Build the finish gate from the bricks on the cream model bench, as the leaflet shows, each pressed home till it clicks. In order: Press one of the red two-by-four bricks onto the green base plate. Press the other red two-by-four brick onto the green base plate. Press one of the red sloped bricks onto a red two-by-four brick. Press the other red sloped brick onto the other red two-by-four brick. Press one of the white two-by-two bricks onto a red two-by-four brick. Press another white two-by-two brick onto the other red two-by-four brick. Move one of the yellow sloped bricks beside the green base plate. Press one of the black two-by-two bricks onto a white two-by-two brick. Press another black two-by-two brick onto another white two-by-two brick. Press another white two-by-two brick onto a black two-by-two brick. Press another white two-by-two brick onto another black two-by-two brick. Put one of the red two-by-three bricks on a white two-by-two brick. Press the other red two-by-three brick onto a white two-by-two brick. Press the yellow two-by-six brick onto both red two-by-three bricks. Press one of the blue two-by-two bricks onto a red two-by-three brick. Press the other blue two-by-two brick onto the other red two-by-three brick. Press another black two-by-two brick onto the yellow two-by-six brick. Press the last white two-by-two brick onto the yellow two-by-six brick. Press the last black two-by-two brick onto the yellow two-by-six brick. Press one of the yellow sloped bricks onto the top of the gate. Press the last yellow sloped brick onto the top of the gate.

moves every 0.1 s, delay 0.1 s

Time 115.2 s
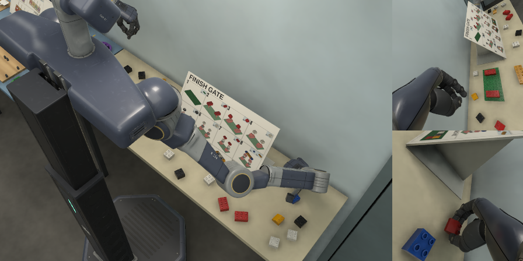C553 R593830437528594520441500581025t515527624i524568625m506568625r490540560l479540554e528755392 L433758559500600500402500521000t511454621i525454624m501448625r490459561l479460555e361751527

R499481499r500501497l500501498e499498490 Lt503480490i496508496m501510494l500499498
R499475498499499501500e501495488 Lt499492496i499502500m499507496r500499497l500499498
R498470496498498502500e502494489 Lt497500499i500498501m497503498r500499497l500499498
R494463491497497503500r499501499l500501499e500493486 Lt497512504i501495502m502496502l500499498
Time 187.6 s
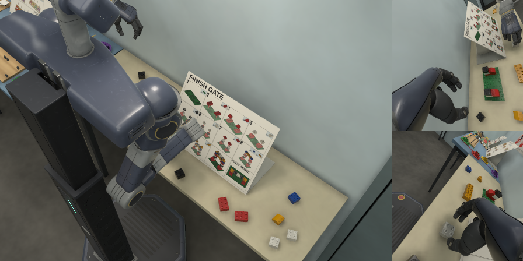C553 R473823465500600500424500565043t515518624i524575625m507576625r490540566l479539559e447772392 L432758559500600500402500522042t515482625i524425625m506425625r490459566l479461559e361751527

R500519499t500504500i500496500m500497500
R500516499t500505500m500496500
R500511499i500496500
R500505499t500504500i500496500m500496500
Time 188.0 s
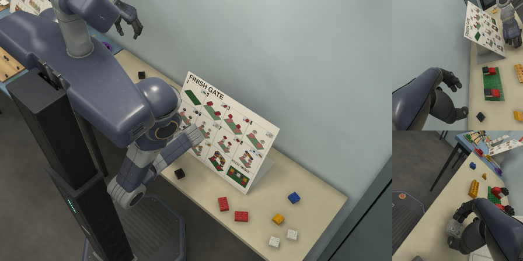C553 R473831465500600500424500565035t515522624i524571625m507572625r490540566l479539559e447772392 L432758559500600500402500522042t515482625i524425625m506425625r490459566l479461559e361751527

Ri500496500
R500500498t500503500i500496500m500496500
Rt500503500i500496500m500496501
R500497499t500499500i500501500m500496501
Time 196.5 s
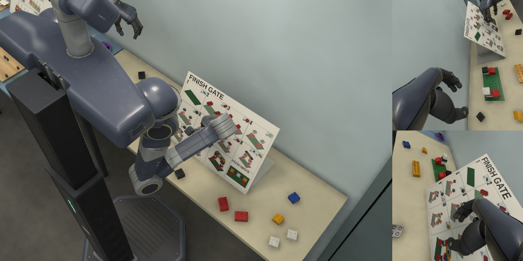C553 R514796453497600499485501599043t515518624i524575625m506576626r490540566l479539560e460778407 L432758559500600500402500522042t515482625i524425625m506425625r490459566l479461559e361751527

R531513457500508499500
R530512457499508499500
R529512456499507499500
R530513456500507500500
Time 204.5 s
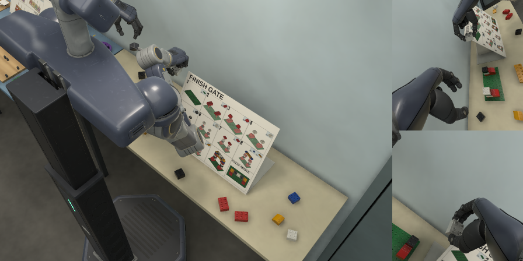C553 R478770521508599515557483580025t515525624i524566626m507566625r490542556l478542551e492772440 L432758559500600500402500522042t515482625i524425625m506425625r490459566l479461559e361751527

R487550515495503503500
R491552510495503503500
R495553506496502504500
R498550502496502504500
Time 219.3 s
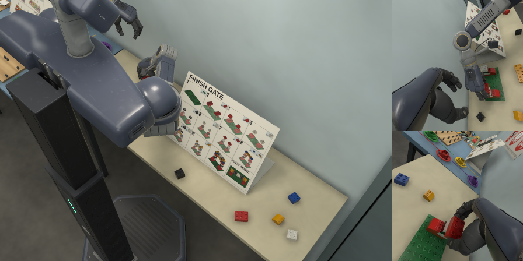C553 R447810546499600501424499565041t515518624i523574625m506575625r490543556l478542551e470765455 L432758559500600500402500522042t515482625i524425625m506425625r490459566l479461559e361751527

R499500498
R501500495
R501500496
R500502499
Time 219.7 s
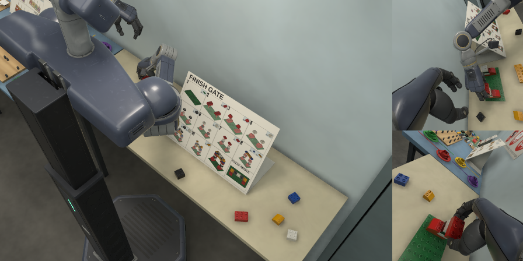C553 R447810546499600501424499565041t515518624i523574625m506575625r490543556l478542551e470765454 L432758559500600500402500522042t515482625i524425625m506425625r490459566l479461559e361751527

R500505500
R500508500
R500508499
R500507499
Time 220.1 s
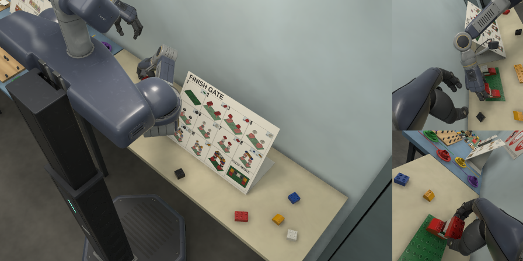C553 R447811546499600501424498565041t515518624i523574625m506574625r490543556l478542551e470765455 L432758559500600500402500522042t515482625i524425625m506425625r490459566l479461559e361751527

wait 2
R501509499
R501510499t502526494i500489498m499489497
R500506498t500509499i500496500m500496500
R500502498t500499500i500501500m500501500
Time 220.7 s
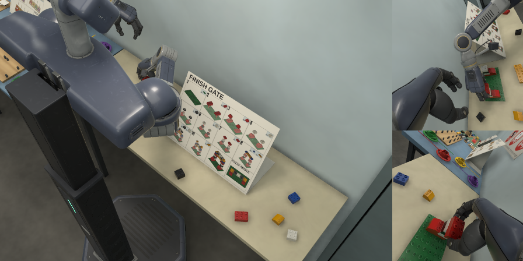C553 R447811546499600501424498565042t515517624i524573625m506574625r490543556l478542551e470765455 L432758559500600500402500522042t515482625i524425625m506425625r490459566l479461559e361751527

R500500498t500498500i499502500m500502500
R500498498t500498500i499503500m500503500
R500493498t500497500i500504500m500504500
R500489498t500493500i500507500m500507500r500499502l500499501
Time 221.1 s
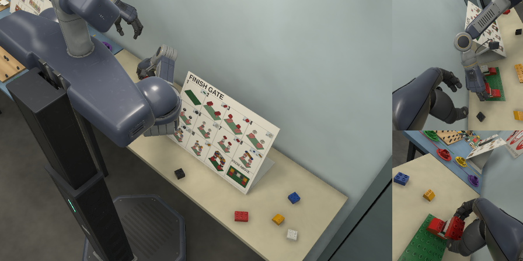C553 R447811546499600500424499565048t515514624i523577625m506577625r490543556l478542551e470765455 L432758560500600500402500522042t515482625i524425625m506425625r490459566l479461559e361751527

R500484498t500496500r500498506l501498505
R501481497t500506500i500496500m500496500r500498509l501498508
R505483489500502500500t501511500i500495500m500495500l501499506
R510488479499504501500t500504500i500498500m500498500
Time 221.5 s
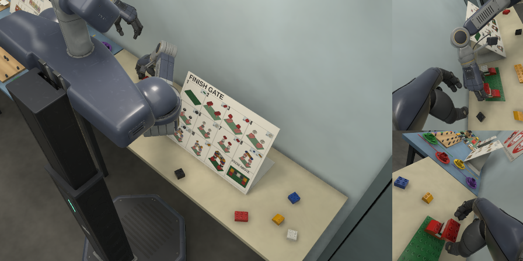C553 R448804545499600501424499565051t515513624i523579625m506579625r490540564l479539558e470766453 L432758559500600500402500522042t515482625i524425625m506425625r490459566l479461559e361751527

R515489468498504501500t500505499i500497500m500498500
R519488460499504501500t501516497i500491499m500492498r500500498l500500498
R521489455499505501500t500504500i500498500m500498500r499500500l500499500
R522491453498505501500t500495501m500501501r500500501l500500501
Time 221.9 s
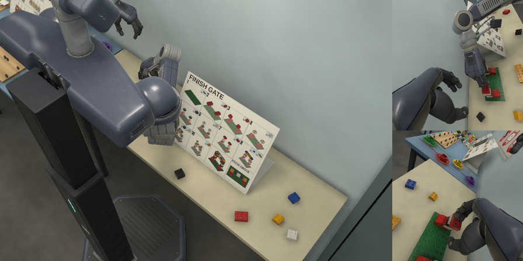C553 R455799531498600500429498570031t516526623i523572625m506573624r490540565l479539558e472774440 L432758559500600500402500522042t515482625i524425625m506425625r490459566l479461559e361751527

R523492453498504501500
R523493453498504501500
R524494453498504501500
R524496453498504501500
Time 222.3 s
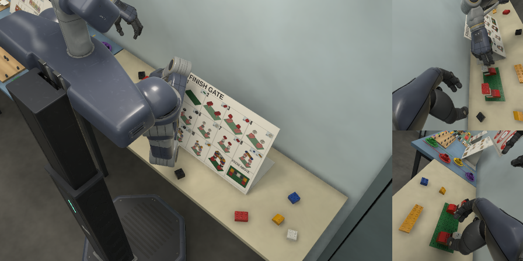C553 R465795510496600498434499575043t515518624i523575625m506576625r490540566l479539560e474779424 L432758559500600500402500522042t515482625i524425625m506425625r490459566l479461559e361751527

R524498453498505501500
R525500453499505501500
R525503453499504501500
R525506454498505501500
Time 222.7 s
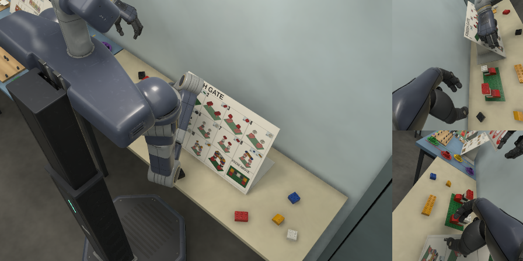C553 R476795490494600498440499580043t515518624i523575625m506576625r490540566l479539560e474780407 L432758559500600500402500522042t515482625i524425625m506425625r490459566l479461559e361751527

R525510454499508501500
R526512455500511500500e490491453
R527513456500513499500
R528512457500513498500
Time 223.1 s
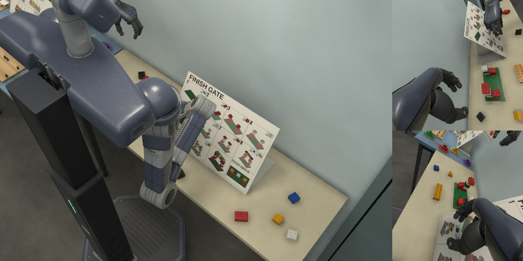C553 R487799470493600498452499588043t515518624i523575625m506576625r490540566l479539560e469776387 L432758559500600500402500522042t515482625i524425625m506425625r490459566l479461559e361751527

R528512457500512498500
R528513458500511499500
R529513459500510499500
R530512459500509499500
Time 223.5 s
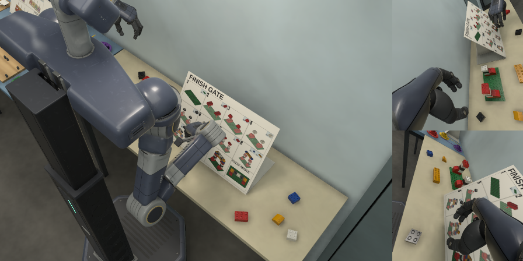C553 R500805452495600499469499595043t515518624i523575625m506576625r490540566l479539560e460770376 L432758559500600500402500522042t515482625i524425625m506425625r490459566l479461559e361751527

R530512459500509499500
R530512458499509499500
R530512459499508498500e497500502
R530512459500508498500e501502504
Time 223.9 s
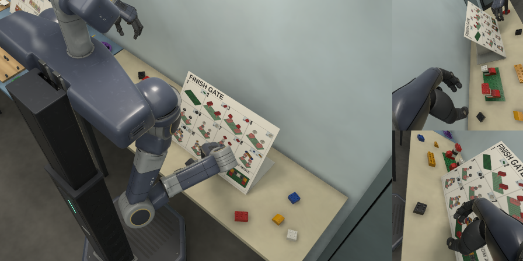C553 R514810434497600500482499598043t515518624i523575625m506576625r490540566l479539560e456769376 L432758559500600500402500522042t515482625i524425625m506425625r490459566l479461559e361751527

R530512459500508499500e505505507
R531512460499508499500e510507508
R531512461499508499500e515507506
R530512461499508499500
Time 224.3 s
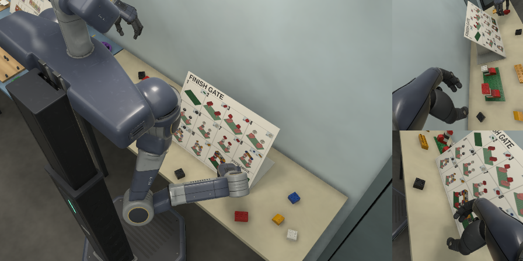C553 R528815416498600500495500600043t515518624i523575625m506576625r490540566l479539560e461772379 L432758559500600500402500522042t515482625i524425625m506425625r490459566l479461559e361751527

R528511464500507499500
R525510468500506499500
R519508475499505498500
R513506482499504498500
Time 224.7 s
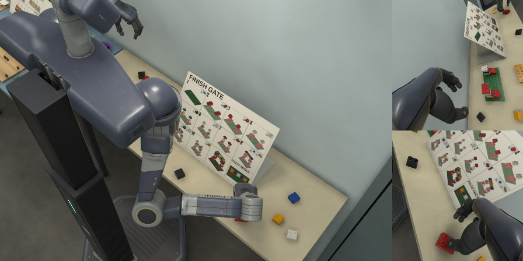C553 R539820403499600501504499600043t515518624i523575625m506576625r490540566l479539560e467772377 L433758559500600500402500522042t515482625i524425625m506425625r490459566l479461559e361751527

R507503491
hold
hold
hold
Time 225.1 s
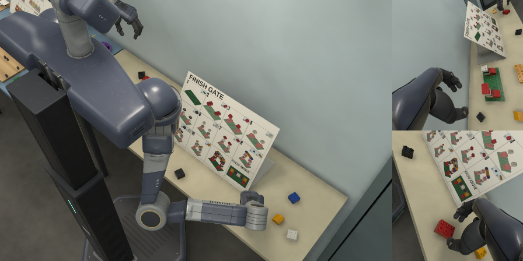C553 R543821398500600500507500600043t515518624i523575625m506576625r490540566l479539560e469771375 L433758559500600500402500522042t515482625i524425625m506425625r490459566l479461559e361751527

hold
hold
R498500499
hold
hold
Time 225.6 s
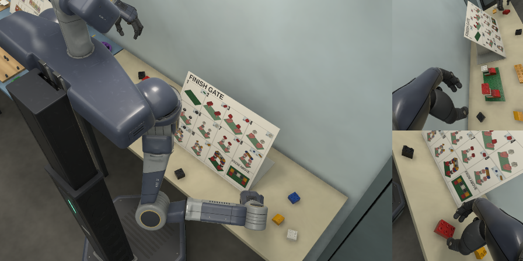C553 R542821398500600500507500600043t515518624i523575625m506576625r490540566l479539560e469771375 L433758559500600500402500522042t515482625i524425625m506425625r490459566l479461559e361751527

hold
R500506500
R500513500500501501500
R500518500
